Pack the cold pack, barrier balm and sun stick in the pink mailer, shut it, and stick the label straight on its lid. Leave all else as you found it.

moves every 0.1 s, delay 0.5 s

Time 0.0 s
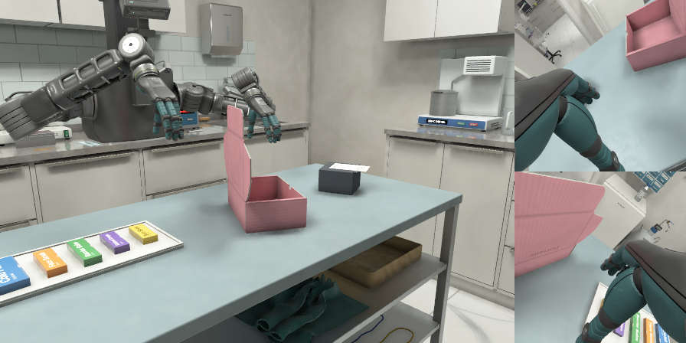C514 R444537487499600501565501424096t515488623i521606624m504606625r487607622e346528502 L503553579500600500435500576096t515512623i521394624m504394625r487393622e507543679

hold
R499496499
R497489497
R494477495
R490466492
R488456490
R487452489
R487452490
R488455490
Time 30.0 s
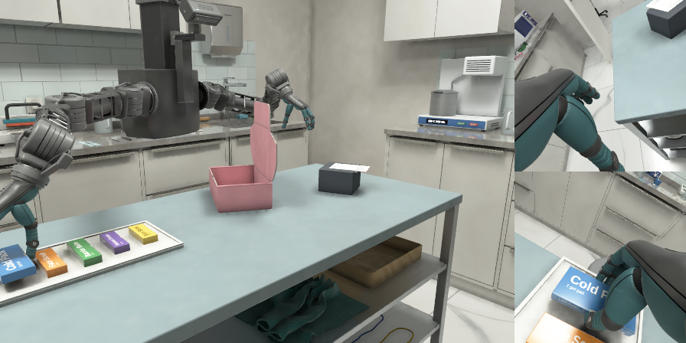C514 R391581408512599488430500429047t515516624i521577626m504578625r487578621e368527516 L542553653500600500411500546096t515512623i521394624m504394625r487393622e508543748

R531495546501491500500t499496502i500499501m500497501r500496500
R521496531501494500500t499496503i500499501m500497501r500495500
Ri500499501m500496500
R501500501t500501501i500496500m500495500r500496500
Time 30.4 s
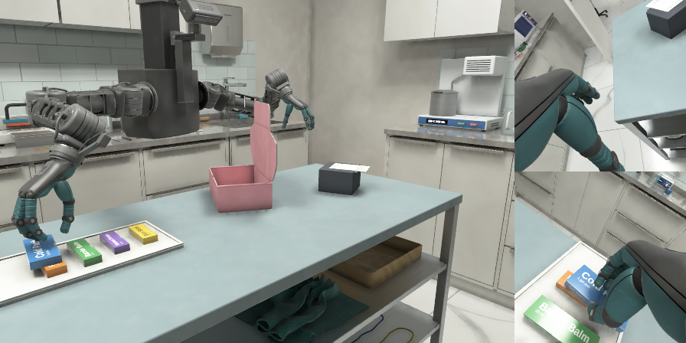C514 R405575428514599490441500419026t516530622i521569624m504572624r487576621e351523521 L542553654500600500411500546096t515512623i521394624m504394625r487393622e508543748

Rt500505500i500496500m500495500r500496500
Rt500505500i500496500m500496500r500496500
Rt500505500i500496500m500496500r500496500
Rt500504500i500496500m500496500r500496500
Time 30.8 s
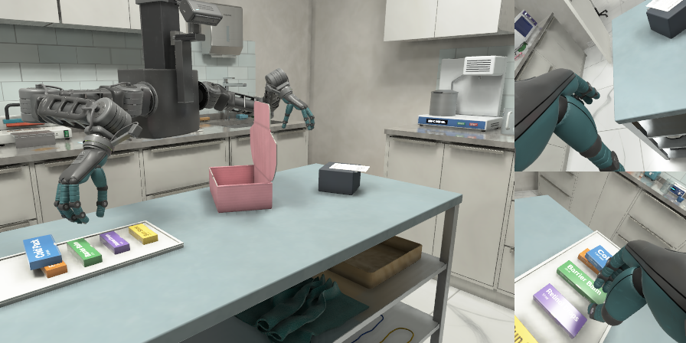C514 R413574441514599492448500415025t515527624i521566625m504568625r487571621e347522523 L542553654500600500411500546096t515512623i521394624m504394625r487393622e508543748

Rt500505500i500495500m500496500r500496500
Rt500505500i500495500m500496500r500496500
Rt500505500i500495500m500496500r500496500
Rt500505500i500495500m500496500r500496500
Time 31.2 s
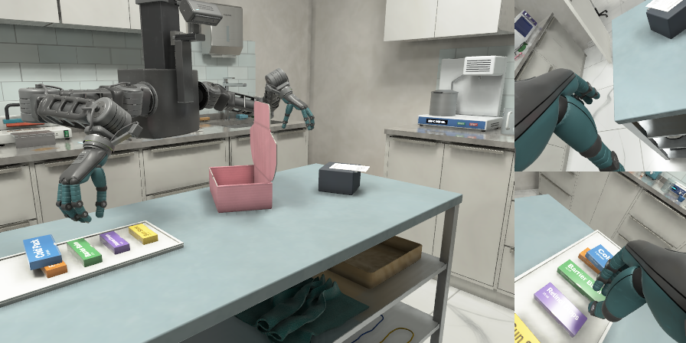C514 R413574441514599492448501415016t515532625i521562625m504563625r488567621e347522523 L541553654500600500411500546096t515512623i521394624m504394625r487393622e508543748

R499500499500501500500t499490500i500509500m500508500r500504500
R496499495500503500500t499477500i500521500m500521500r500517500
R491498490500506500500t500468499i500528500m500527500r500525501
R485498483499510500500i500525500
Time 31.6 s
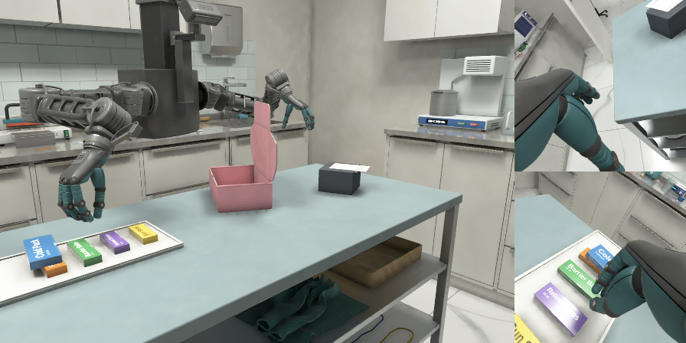C514 R413574441514599492448501415005t516537625i521556625m504558625r488562621e347522523 L541553654500600500411500546096t515512623i521394624m504394625r487393622e508543748

R481497478499513500500m500513500r500513500
R477497474499516500500t500495500
R477496472500516500500
R477497472500516500500
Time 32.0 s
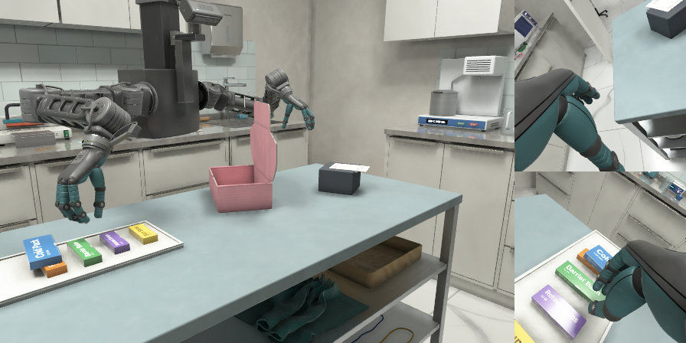C514 R412574439514599492446501416028t515525625i521568626m504569625r487570622e347522523 L541553654500600500411500546096t515512623i521394624m504394625r487393622e508543748

R481497476499514500500
R485498482499511500500
R490498489499507500500
R495499494
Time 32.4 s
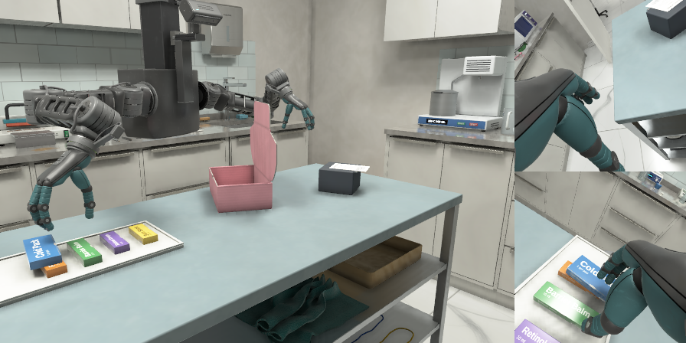C514 R404573430512599488431500428065t515507624i521587626m504587625r487588622e351523521 L541553654500600500411500546096t515512623i521394624m504394625r487393622e508543748

hold
hold
R501508500
R500516500t500501500i500501500r500498500
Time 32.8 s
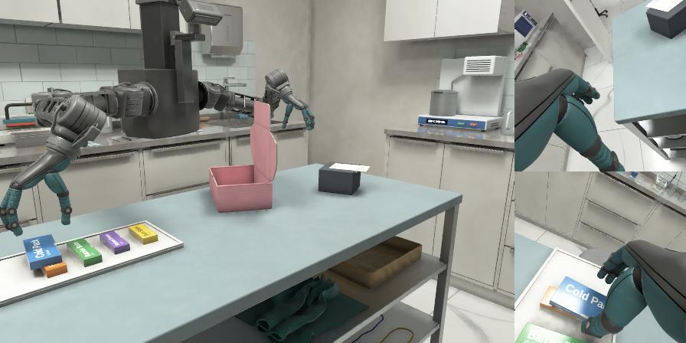C514 R396571421510598486419500441066t515506624i521587626m504587625r487588622e359524518 L541553654500600500411500546096t515512623i521394624m504394625r487393622e508543748

R501523500t500506500i500498500m500499500
R500525500t500504500i500496500m500496500r500496500
R501522500
R500517500t500502500i500499500m500499500
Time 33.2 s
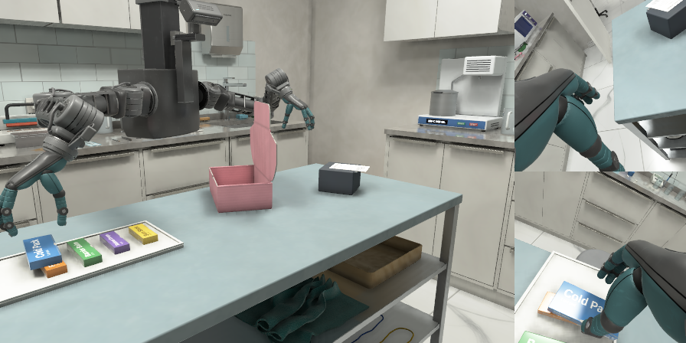C514 R396572420510598485418500443066t515506624i521587626m504587625r487588622e360525518 L541553654500600500411500546096t515512623i521394624m504394625r487393622e508543748

R500509500t500508500i500497500m500499500r500499500
Rt500503500i500499500
Rt500498500
Rt500498500i500495500m500495500r500495500
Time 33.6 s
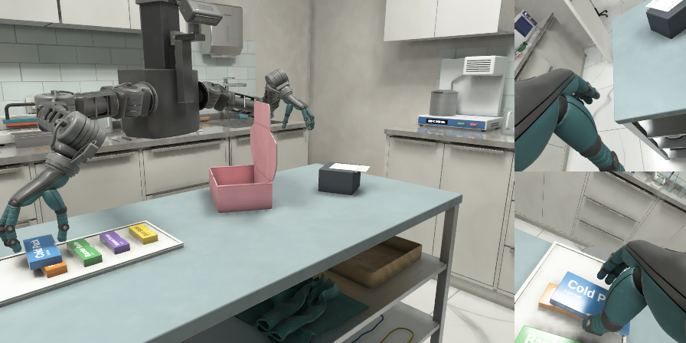C514 R396581420510598486418500443060t515510624i521585626m504585625r487585622e361526518 L541553654500600500411500546096t515512623i521394624m504394625r487393622e508543748

hold
Rt500499500i500495500m500495500r500495500
Ri500495500m500495500r500495500
Ri500494500m500495500r500495500
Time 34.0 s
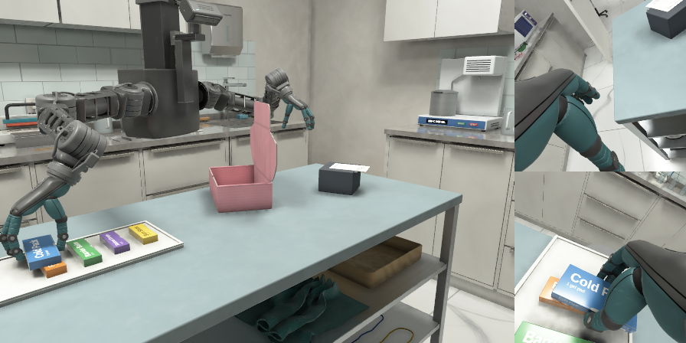C514 R396584420510598486418500442054t515515624i521583626m504583625r487584622e361526517 L541553654500600500411500546096t515512623i521394624m504394625r487393622e508543748

Ri500494500m500495500r500495500
Ri500500499m500495500r500494500
Rt500505500i500498500m500500499r500494500
Rt500512499i500495499m500500499r500498499
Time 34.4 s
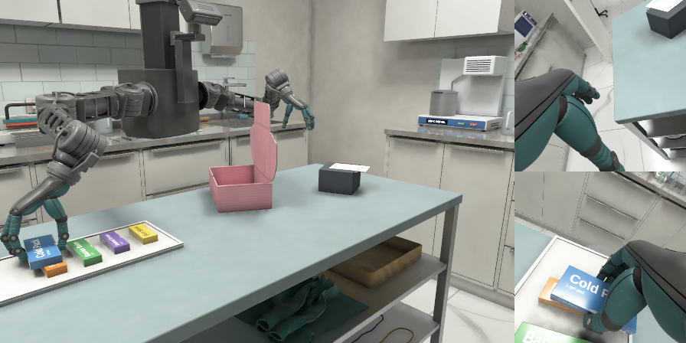C514 R396584420510598485418500442051t515512624i521578626m504578625r487578622e361526517 L541553654500600500411500546096t515512623i521394624m504394625r487393622e508543748

Rt500518498i500491499m500498499r500498499
R500499500m500496499r500497499
R500491500t500517498i500490498m500495499r500498499
R502482503500499500500
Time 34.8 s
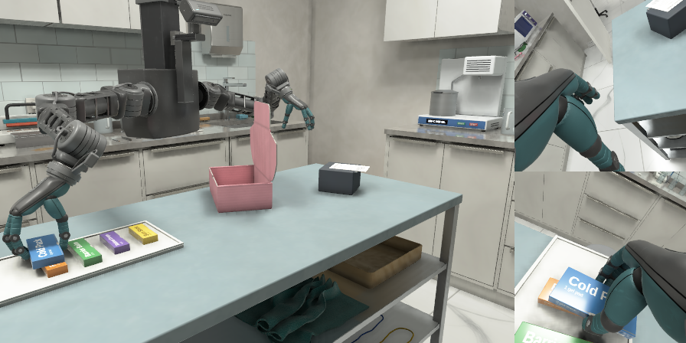C514 R396584420510598485418500442050t515509624i521574625m504574626r487573622e361526517 L541553654500600500411500546096t515512623i521394624m504394625r487393622e508543748

R511477515500495500500
R521479530500492500500r501498500
R529485541501489500500
R533491546501487500500
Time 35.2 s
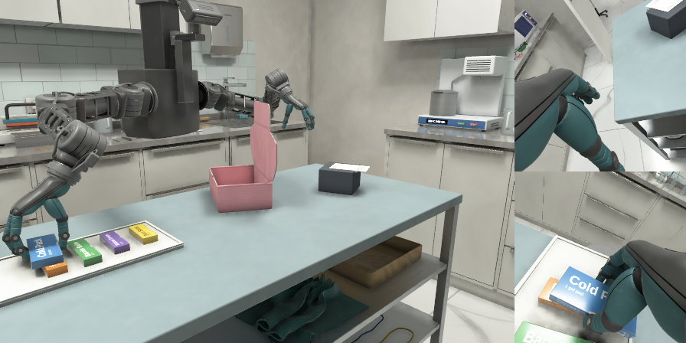C514 R396584420510598486418500442047t515512624i521574626m504574625r487574622e361526517 L541553654500600500411500546096t515512623i521394624m504394625r487393622e508543748

R535493547500486500500
R535494547500486500500
R535495547501486499500
R536496547501486499500
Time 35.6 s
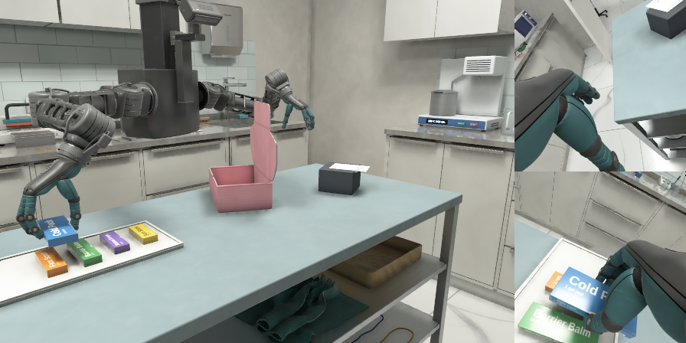C514 R402575428511598486423500436047t515512624i521573625m504574625r487574622e356524519 L541553653500600500411500546096t515512623i521394624m504394625r487393622e508543748

R535495547501486499500
R536494547500486499500
R536494546500486499500
R537494546500487499500
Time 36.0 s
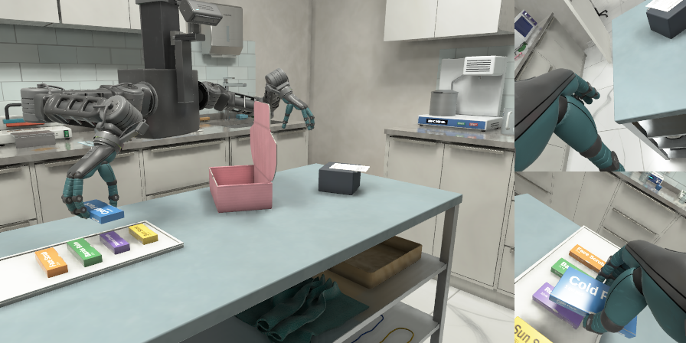C514 R416572447513598488437499423047t515512624i521573625m504574625r488574622e349522522 L541553654500600500411500546096t515512623i521394624m504394625r487393622e508543748

R537494546501487499500
R537493545501486499500
R536493545501486500500
R536494545500486500500
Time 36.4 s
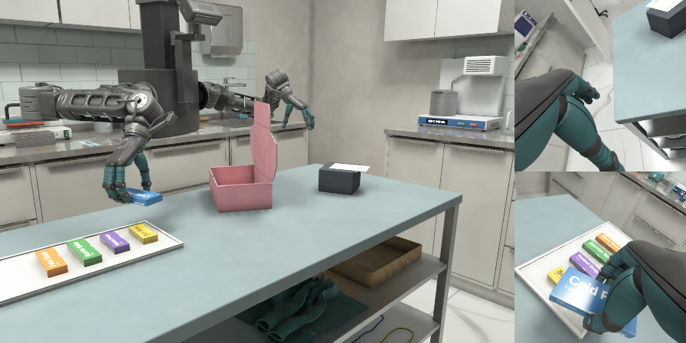C514 R430570467517598491453500412047t515512624i521573625m504574625r488574622e347521523 L541553654500600500411500546096t515512623i521394624m504394625r487393622e508543748

R537495546500486500500
R537495546500486500500e529504491 Le500500500
R537495546500487500500e533501490
R537495546500487501500
